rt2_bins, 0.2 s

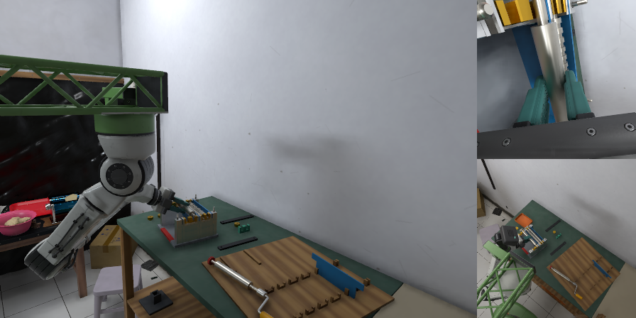R 670 228 115, 86 -22 -47, 46 -11 88, 24. Base. Camera -2 -701 569, 72 67 -21, 69 -73 4

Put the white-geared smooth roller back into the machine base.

0 128 129 120 128 128 128 255 128 128 128
